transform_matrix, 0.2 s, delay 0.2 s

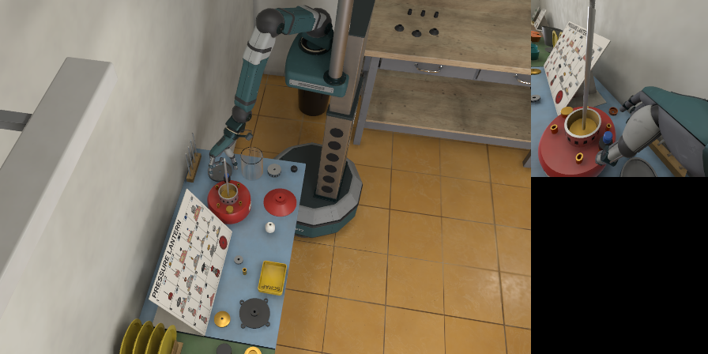R 275 581 153, -23 38 -90, 79 62 6, 58, tips 15 -3 124, 15 97 125, 7 44 74. Base. Camera -226 1664 1763, 17 -56 -81, -96 -29 0
matrix: -0.574 0.786 -0.231 0.275 0.693 0.616 0.375 0.581 0.437 0.055 -0.898 0.153; gripper: 0.058; thumb: 0.015 -0.003 0.124; index: 0.015 0.097 0.125; middle: 0.007 0.044 0.074
base: 0.000 0.000 0.000

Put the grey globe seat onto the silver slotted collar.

matrix: -0.574 0.786 -0.230 0.275 0.693 0.616 0.375 0.581 0.437 0.056 -0.898 0.153; gripper: 0.091; thumb: 0.015 -0.012 0.123; index: 0.021 0.106 0.124; middle: 0.004 0.097 0.126
